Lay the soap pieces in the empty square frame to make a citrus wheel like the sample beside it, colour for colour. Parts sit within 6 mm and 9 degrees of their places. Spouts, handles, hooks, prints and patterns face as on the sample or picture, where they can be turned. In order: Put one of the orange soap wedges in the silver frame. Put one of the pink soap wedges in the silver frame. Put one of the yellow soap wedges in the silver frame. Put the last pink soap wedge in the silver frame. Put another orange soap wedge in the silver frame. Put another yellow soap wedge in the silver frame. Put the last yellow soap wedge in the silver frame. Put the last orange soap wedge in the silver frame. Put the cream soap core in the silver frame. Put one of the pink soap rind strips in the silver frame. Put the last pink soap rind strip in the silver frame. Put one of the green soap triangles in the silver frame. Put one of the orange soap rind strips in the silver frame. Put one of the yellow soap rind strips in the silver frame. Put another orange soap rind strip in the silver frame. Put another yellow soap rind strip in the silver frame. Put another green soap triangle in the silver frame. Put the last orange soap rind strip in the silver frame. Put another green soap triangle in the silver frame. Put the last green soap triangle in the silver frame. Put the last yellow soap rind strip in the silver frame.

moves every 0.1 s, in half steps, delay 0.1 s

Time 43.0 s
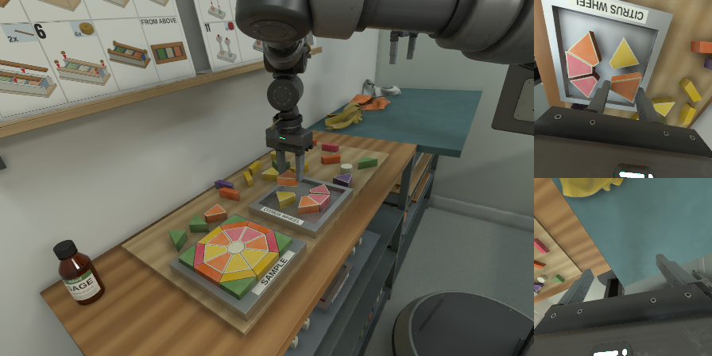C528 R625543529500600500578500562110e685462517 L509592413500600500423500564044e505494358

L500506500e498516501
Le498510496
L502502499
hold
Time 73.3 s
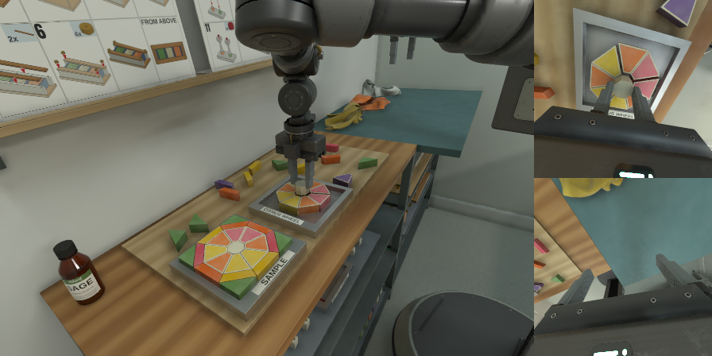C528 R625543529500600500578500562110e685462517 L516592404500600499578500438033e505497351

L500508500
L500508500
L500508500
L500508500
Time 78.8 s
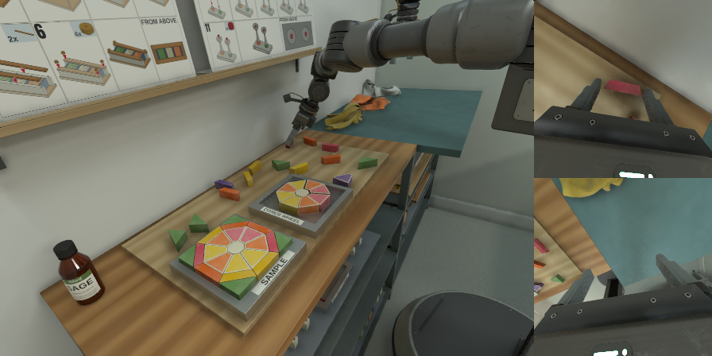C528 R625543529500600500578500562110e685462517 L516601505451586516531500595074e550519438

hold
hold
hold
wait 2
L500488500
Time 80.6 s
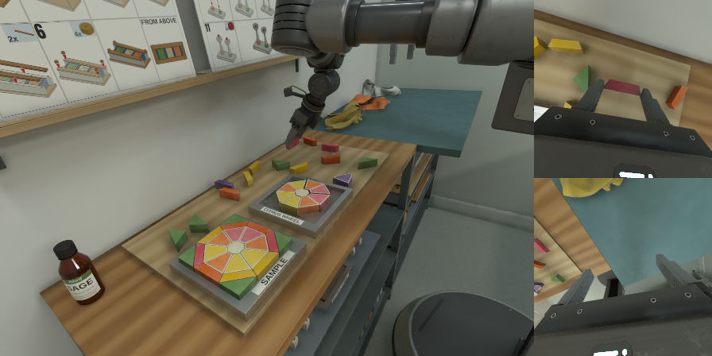C528 R625543529500600500578500562110e685462517 L517589470459586531560500580065e517504405

L500502392499530498500e451494379
L500502392499528498500e459498373
L501500394499528498500
L501500394500528500500
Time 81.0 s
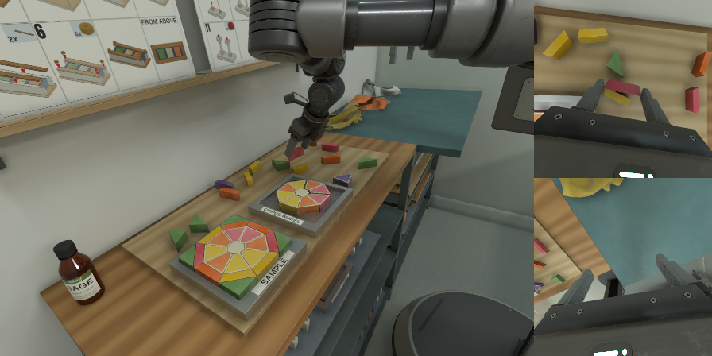C528 R625543529500600500578500562110e685462517 L517589451465586538574500567065e507504380

L502500395500530500500
L501502394500530500500
L501500394499528498500
L500500396499528498500
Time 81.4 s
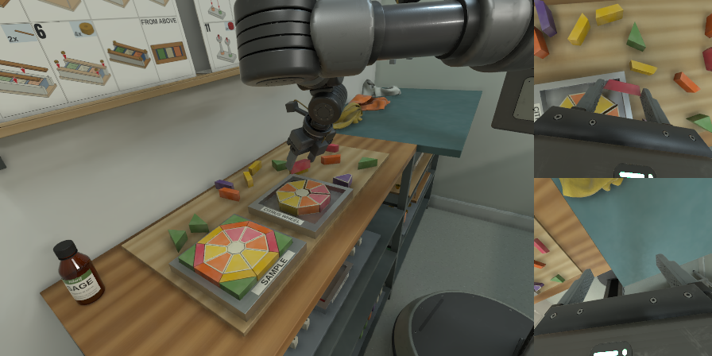C528 R625543530500600500578500562110e685462517 L517589428474586545587500550065e504508348

L499500394500530500500
L500500396500530500500
L500500396500528500500
L500500401500526500500
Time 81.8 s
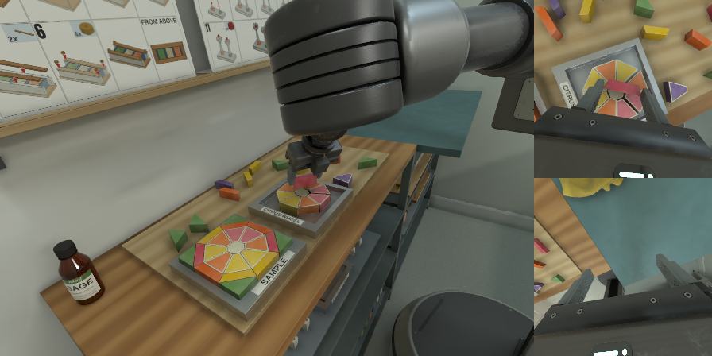C528 R625543529500600500578500562110e685462517 L517589404486586549596500529065e514512314

L501500411500526500500e575516396
L501504432500520500500e558514429
L499510455500512500500e539512457
L500512478498506501500
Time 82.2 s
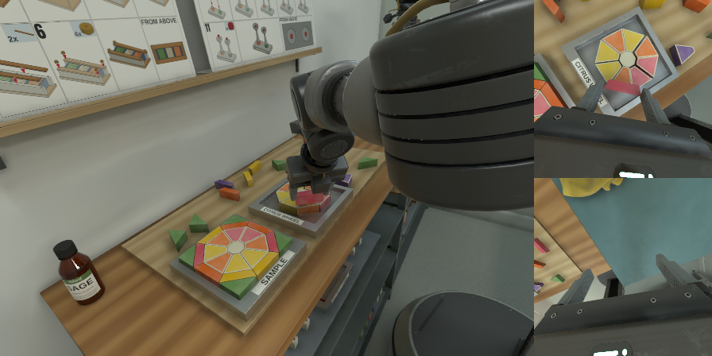C528 R625543529500600500578500562110e685462517 L518590387493585552599500513065e529515293

L499510494
L500508500
hold
hold
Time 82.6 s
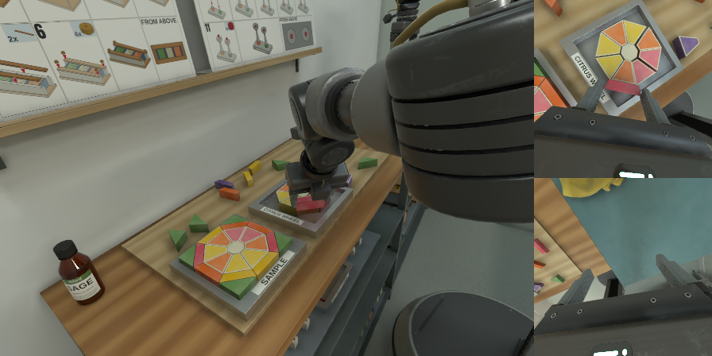C528 R625543530500600500578500562110e685462517 L518592385494586551599500511065e531516290

L500500500
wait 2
L500502500
L500504500500498500500
L500508500
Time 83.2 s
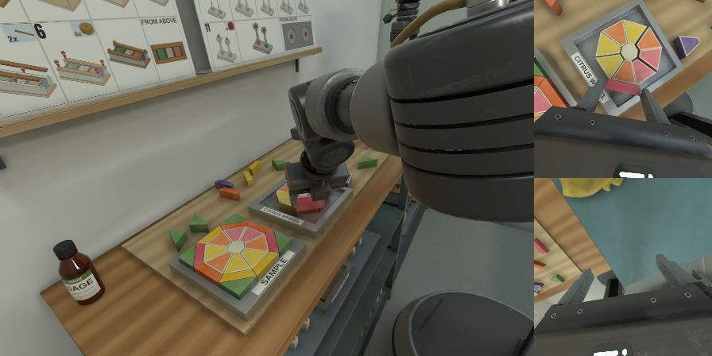C528 R625543529500600500578500562110e685462517 L518592385494586551599500511065e531516291

L500508500
L500508500
L501508502
L501506502
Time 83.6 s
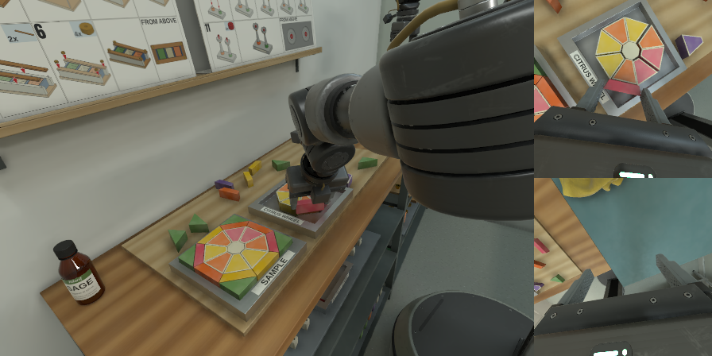C528 R625543529500600500578500562110e685462517 L518593385494586551599500512065e530516291

L501504502
L501504502
L501508502
L500510500
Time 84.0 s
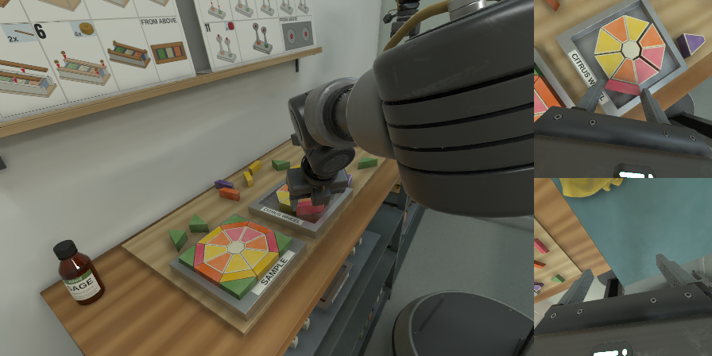C528 R625543529500600500578500562110e685462517 L518595385494586551599500512065e530516292

L500512500
L500512500
L500512500
L500508500
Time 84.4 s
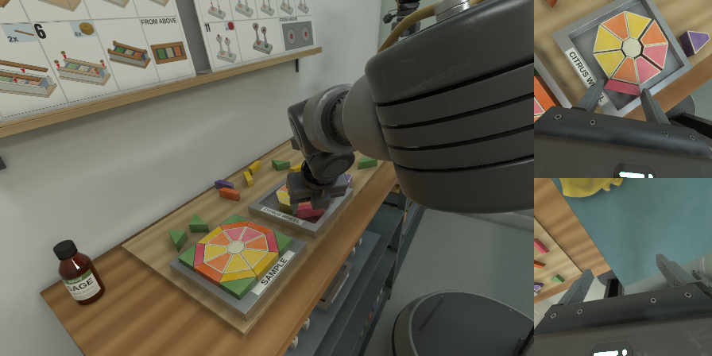C528 R625543529500600500578500562110e685462517 L518598385494586551599500512065e529516292

hold
hold
hold
L500500500500500500510
L500500500500500500505
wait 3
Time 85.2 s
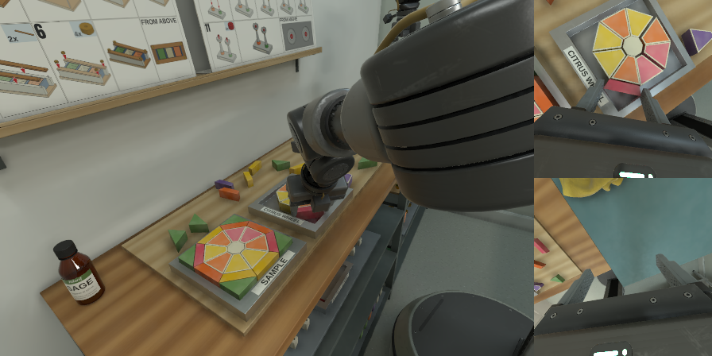C528 R625543529500600500578500562110e685462517 L517599385494586551599500512065e529516293

hold
hold
hold
L500494500
L500478500
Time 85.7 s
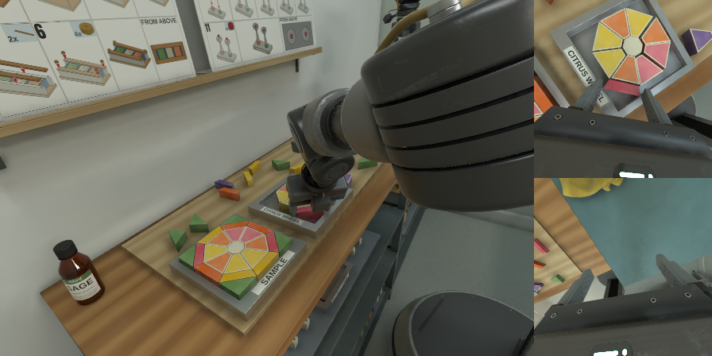C528 R625543529500600500578500562110e685462517 L518599385494586551599500512070e529516293

L506470511499498498500
L513476534496492497500
L521486561491486496500
L527496587487480493500
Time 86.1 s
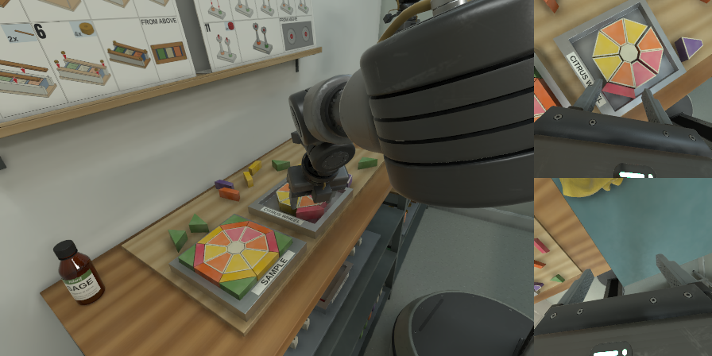C528 R625543529500600500578500562110e685462517 L518594387493586551599499514070e527515295

L531500603485476492460
Re500500500 L536500608484476490460e420468688
L537498607485476492460e441458699
L536498605485474492500
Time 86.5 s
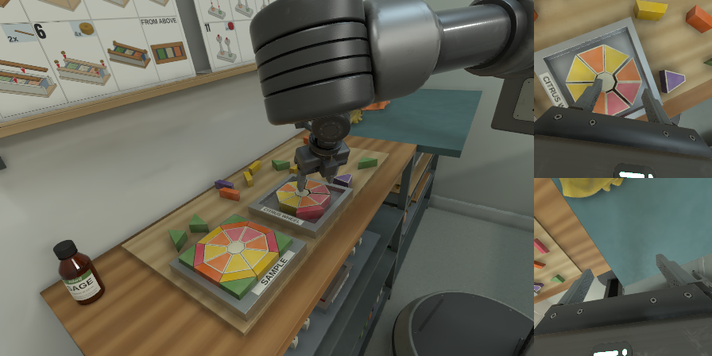C528 R625543530500600500578500562110e685462517 L525594408492591540595496530070e509511326

L536498605485474492469
L537498607486474491500
L536500605486476491500
L536500605484476490500
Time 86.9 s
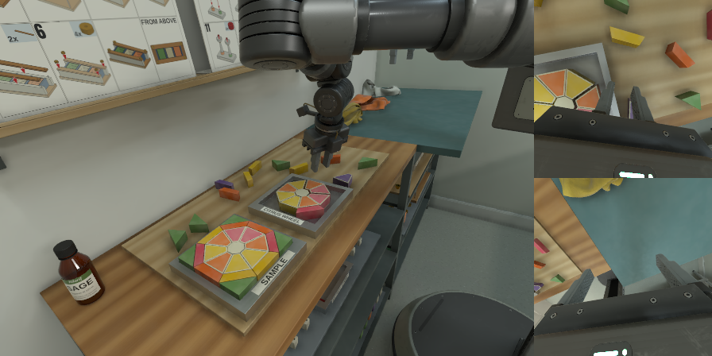C528 R625543530500600500578500562110e685462517 L532593430491596528588494548029e505504366

L535498601485476492500e545482639
L535498603486476491500
L535498603486476491500
L535498606486474491500
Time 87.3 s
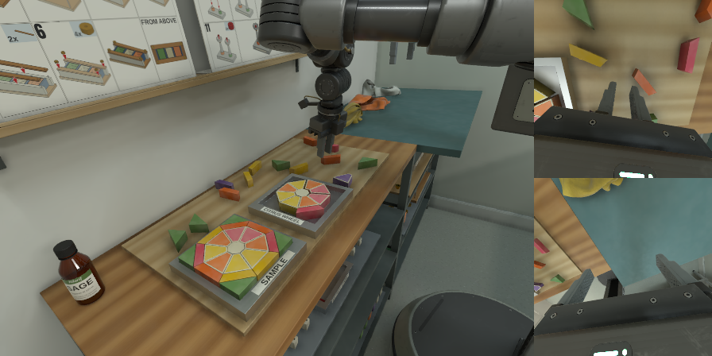C528 R625543529500600500578500562110e685463517 L539594453493599516578495563025e513501395

L533502602485476492500
L533504598487478493500
L529508582490480494500
L521510561493486495500
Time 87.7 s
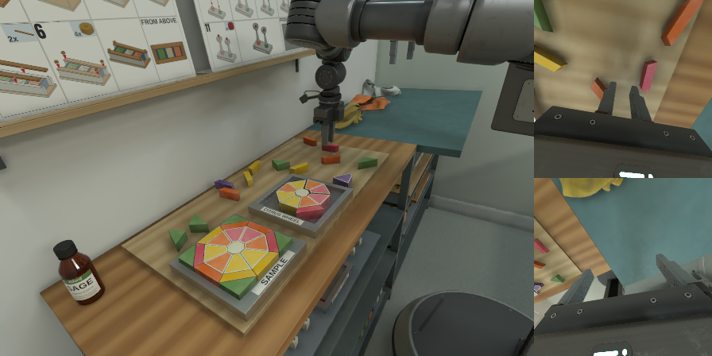C528 R625543530500600500578500562110e685463517 L546594474498600504565498576025e527503418

L510510537495492498500
L504508516
hold
L497502499
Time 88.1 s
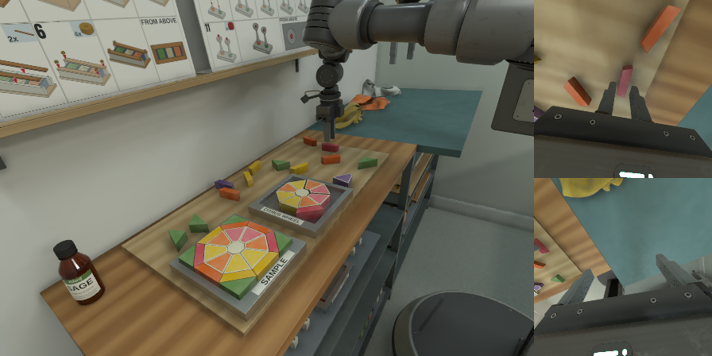C528 R625543530500600500578500562110e685463517 L550596484500600499559500580025e537506428

hold
hold
hold
L501512502500498500500
L501522502
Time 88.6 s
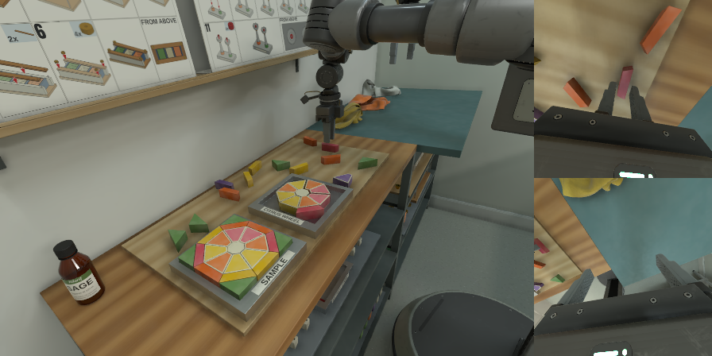C528 R625543530500600500578500562110e685463517 L549596484500600500559500580025e536506428

L501524502
L498516501
L500508500
hold
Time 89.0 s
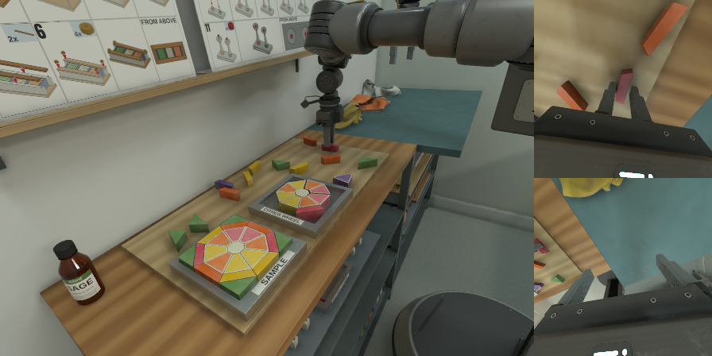C528 R625543530500600500578500562110e685463517 L549600484500600500559500581025e537509429

hold
L500500500500500500489
hold
hold
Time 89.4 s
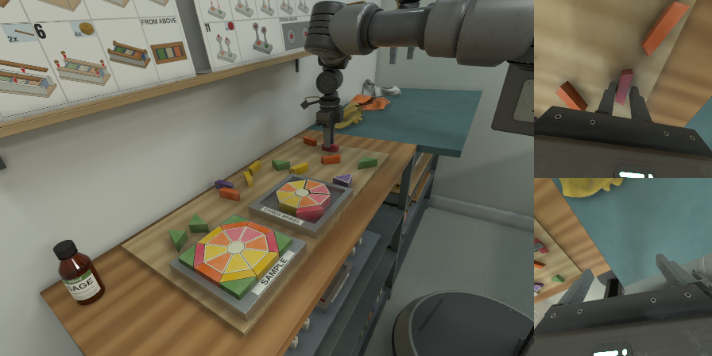C528 R625543529500600500578500562110e685463517 L549601484500600500559500581020e537509429

hold
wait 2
L500490500
L502476499
L499460498e495466494
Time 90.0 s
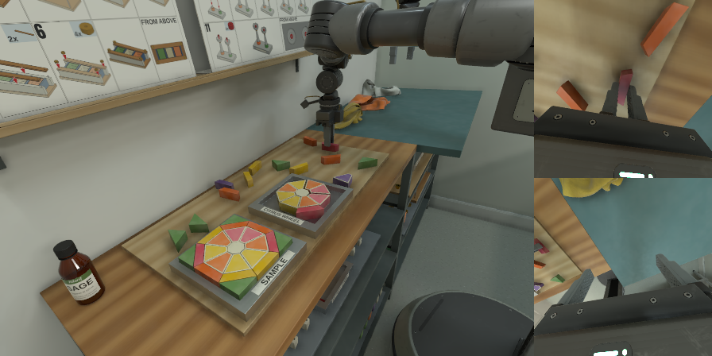C528 R625543530500600500578500562110e685463517 L549599484500600500559500581017e537509429

L497452495e496456493
L485456476500492500500e482452478
L472468449500482500500e459462456
L454482425500474500500
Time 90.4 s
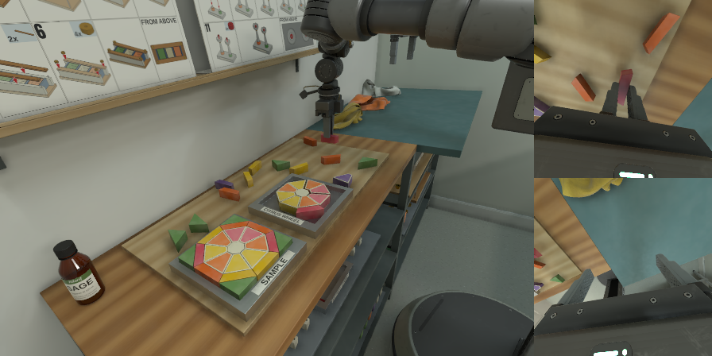C528 R625543530500600500578500562110e685462517 L548592482500600500557500582017e535500426

L443494408500468500500
L440500401500466500500e434482412
L440500398499464498500e437482404
L444498401499466498500e443492403
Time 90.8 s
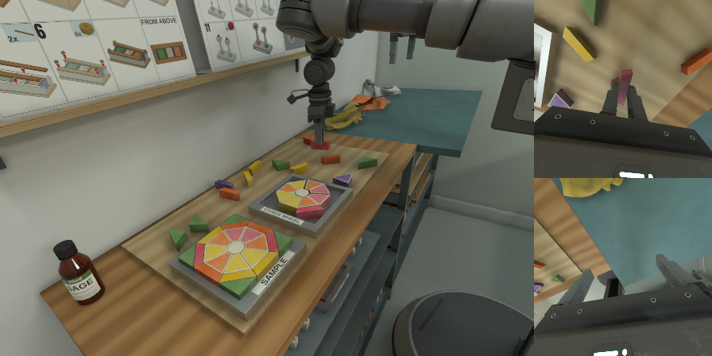C528 R625543529500600500578500562110e685462517 L536589461500600500535500594017e522497410

L442500402500466500500e448502401
L439500399500464500500e456500397
L442500402499466498500
L444500405498468501500
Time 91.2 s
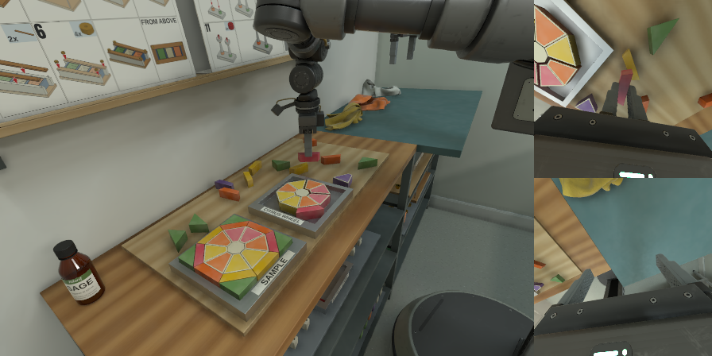C528 R625543530500600500578500562110e685462517 L525589443500600501513499599017e511496389

L450500416498470501500
L462504436498478501500
L475508457500486500500
L487510480500492500500
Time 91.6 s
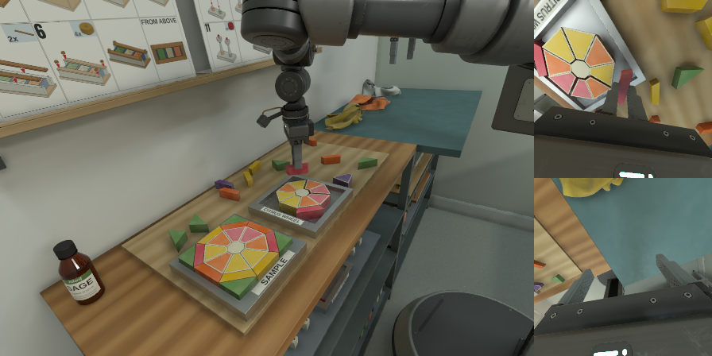C528 R625543529500600500578500562110e685462517 L515590424500600500491500600017e506497370

L496510493
L500506500
L501504502
hold
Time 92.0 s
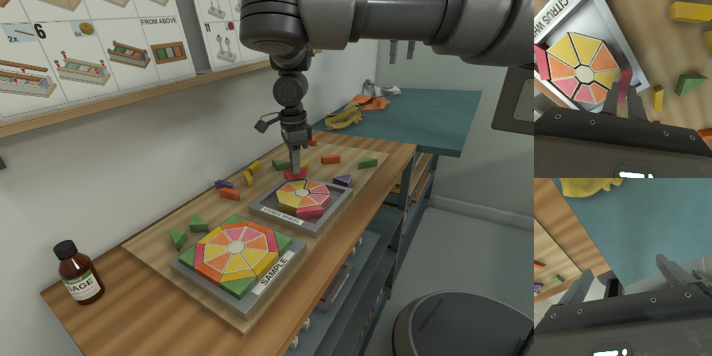C528 R625543530500600500578500562110e685462517 L513592423500600500488500599017e505499367

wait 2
L500500500
L498504501500502500500
L498508501
L500510500
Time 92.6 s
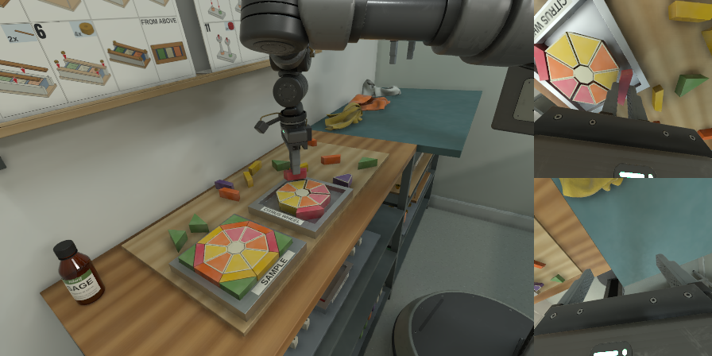C528 R625543529500600500578500562110e685462517 L513592423500600500489500599017e505499367

L501510497
L501508497
L501506497
L501504497
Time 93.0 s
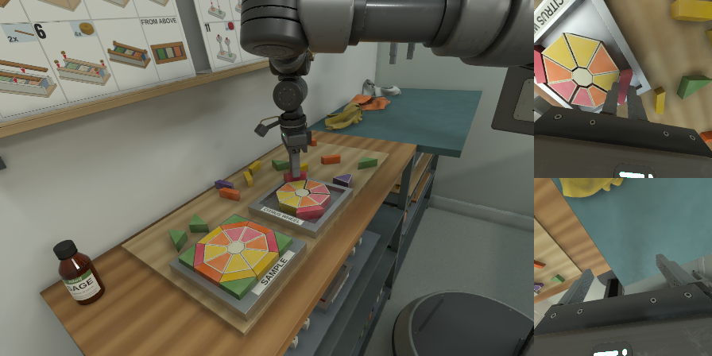C528 R625543529500600500578500562110e685462517 L513594422500600500489500599017e505500368

L501506497
L501508497
L499510498
L500508500
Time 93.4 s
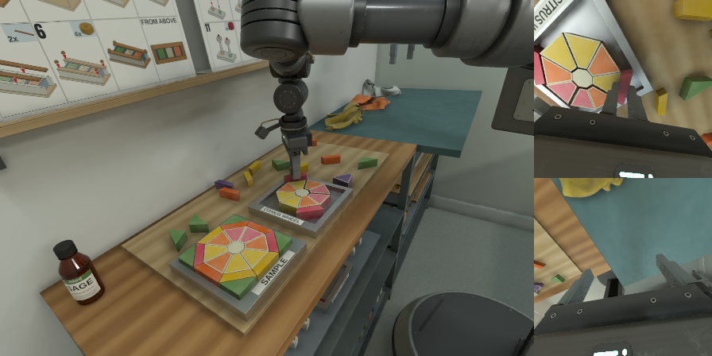C528 R625543529500600500578500562110e685462517 L513596422500600500489500599017e505501367

L500506500
L500506500
hold
L502502499
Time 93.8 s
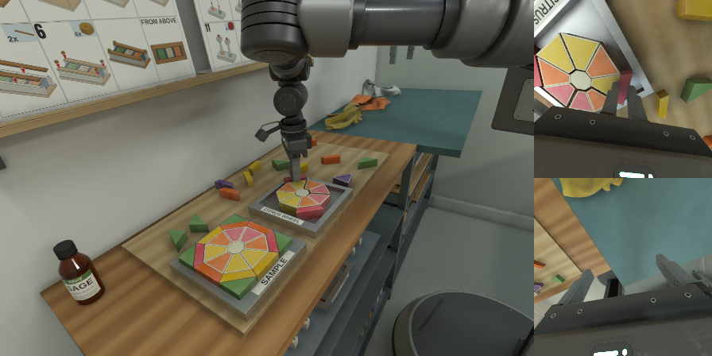C528 R625543529500600500578500562110e685462517 L513597422500600500489500599017e505502368

hold
hold
hold
L500500500502500499505
hold
